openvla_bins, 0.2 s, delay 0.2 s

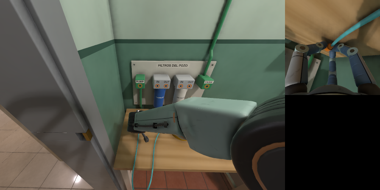R -36 192 612, -6 33 94, -100 3 -7, 11, tips 0 -23 144, 5 5 145, -9 5 147. Base. Camera 523, 0 -82 -57

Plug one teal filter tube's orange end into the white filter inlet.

128 128 128 128 128 128 21 128 114 131 131 134 131 127 128 129 128 128 128
